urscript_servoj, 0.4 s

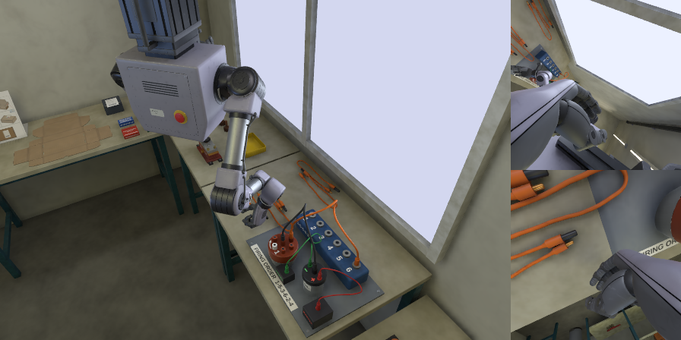R joints -48 3 114 32 -78 97, 53 -160 889, 4 90 -43, -33 -40 -86, 22, tips 15 29 124, 22 65 125, 5 65 125, -11 40 66, -27 38 60. L joints 29 3 120 -67 94 -53, 291 56 1551, -49 -61 63, -6 74 67, 30, tips 15 -25 124, 22 -69 125, 5 -69 125, -11 -40 66, -27 -37 59. Torso joints 759. Base. Camera -844 -647 1983, 70 33 -64, 38 -92 -6
servoj([-0.8343, 0.0559, 1.9919, 0.5591, -1.3621, 1.6895]) # right
rq_move(198) # right
set_thumb([0.015, 0.029, 0.124]) # right
set_index([0.022, 0.065, 0.125]) # right
set_middle([0.005, 0.065, 0.125]) # right
set_ring([-0.011, 0.040, 0.066]) # right
set_little([-0.027, 0.038, 0.060]) # right
servoj([0.5000, 0.0522, 2.1020, -1.1653, 1.6442, -0.9255]) # left
rq_move(176) # left
set_thumb([0.015, -0.025, 0.124]) # left
set_index([0.022, -0.069, 0.125]) # left
set_middle([0.005, -0.069, 0.125]) # left
set_ring([-0.011, -0.040, 0.066]) # left
set_little([-0.027, -0.037, 0.059]) # left
set_torso([0.759])
set_base([0.000, 0.000, 0.0000])

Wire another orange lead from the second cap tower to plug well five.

servoj([-0.7085, -0.0166, 1.9862, 0.2394, -1.3611, 1.5977]) # right
set_middle([0.005, 0.066, 0.125]) # right
set_ring([-0.011, 0.041, 0.066]) # right
set_little([-0.027, 0.037, 0.060]) # right
set_index([0.023, -0.069, 0.125]) # left
set_ring([-0.012, -0.040, 0.066]) # left
set_base([0.000, 0.000, -0.0003])
